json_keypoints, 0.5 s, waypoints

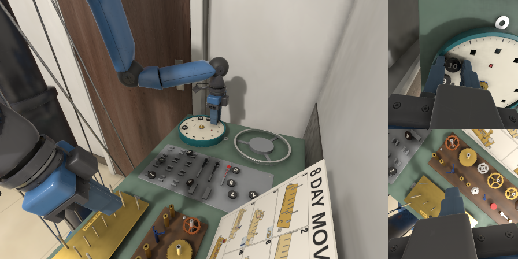R 345 -219 189, 34 31 -89, 67 -74 0, 0. L 417 346 42, 0 1 -100, -17 -98 -1, 28. Base. Camera 544 -371 477, -25 79 -56, 96 29 -2
{"right": {"points": [304.7, -256.0, 295.8, 338.5, -211.9, 189.0, 351.9, -226.7, 189.0]}, "left": {"points": [416.9, 344.9, 161.7, 412.5, 322.3, 41.5, 420.9, 370.0, 42.0]}, "base": [0.0, 0.0, 0.000]}

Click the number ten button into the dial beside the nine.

{"right": {"points": [305.0, -255.8, 295.9, 338.8, -211.7, 189.0, 352.2, -226.5, 189.0]}, "left": {"points": [416.5, 346.0, 168.2, 413.6, 329.7, 48.2, 419.3, 362.7, 48.2]}, "base": [0.0, 0.1, 0.000]}
